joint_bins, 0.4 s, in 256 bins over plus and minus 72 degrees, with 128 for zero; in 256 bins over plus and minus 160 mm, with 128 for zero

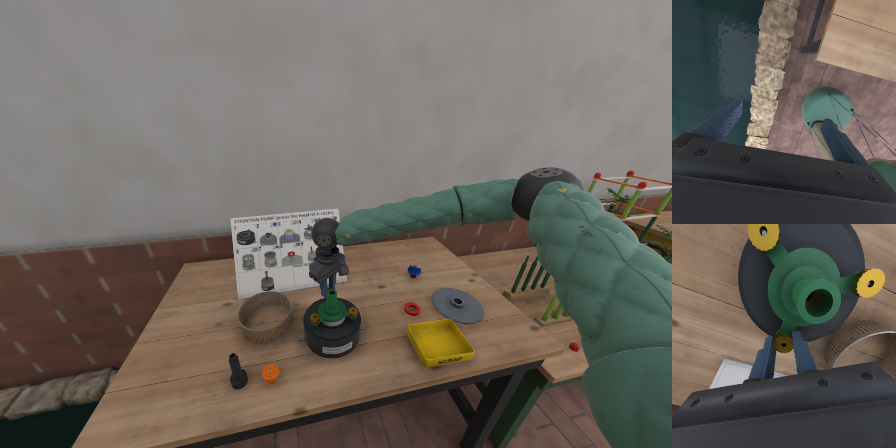R joints 102 38 -113 109 -87 72 -145, 727 -120 116, 0 -1 -100, -56 83 -1, 24. L joints 114 106 -88 134 103 -113 30, 387 578 342, 0 0 -100, 0 -100 0, 110. Torso joints 630. Base. Camera 150 -16 641, 88 -19 -44, -21 -98 0

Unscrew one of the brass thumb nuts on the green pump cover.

128 128 128 128 128 128 129 80 128 128 128 128 128 128 128 255 128 128 128 128
